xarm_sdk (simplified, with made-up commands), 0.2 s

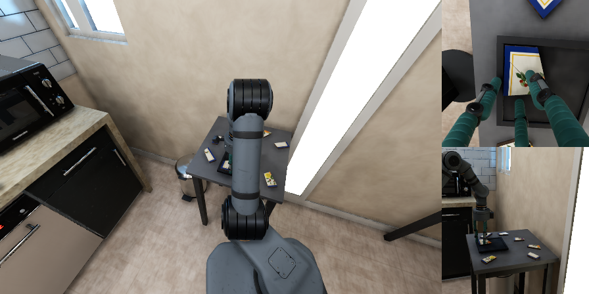R 510 69 866, -1 0 -100, 92 39 -1, 47. Base. Camera 19 164 1548, 67 -4 -74, -6 -100 0
arm.set_servo_cartesian([509.7, 69.0, 866.2, -179.5, 0.0, 112.7])
arm.set_gripper_position(310)
base.move(0.0, 0.0, 0.0)

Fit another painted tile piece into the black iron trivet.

arm.set_servo_cartesian([515.1, 71.3, 878.6, -180.8, 0.3, 113.0])
arm.set_gripper_position(403)
base.move(-0.1, 0.1, 0.0)
